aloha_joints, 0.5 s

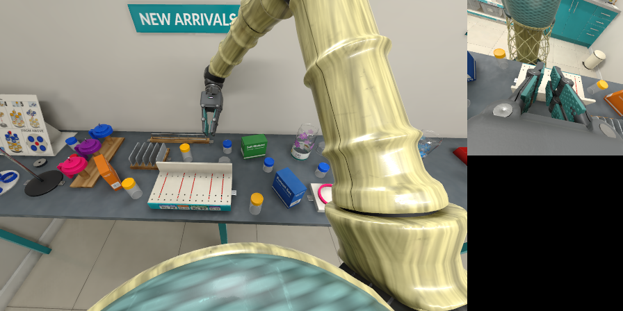R joints 130 4 14 86 14 -96 29, 664 -71 254, -80 29 -53, 36 93 -2, 15. Torso joints 653. Base. Camera 128 -22 681, 66 -18 -73, -26 -96 0
[2.260, 0.071, 0.248, 1.502, 0.244, -1.680, 0.505, 0.13, 0.653, 0.000, 0.000, 0.000]

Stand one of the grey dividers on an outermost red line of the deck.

[2.222, -0.036, 0.313, 1.401, 0.022, -1.748, 0.327, 0.13, 0.653, 0.000, 0.000, 0.000]
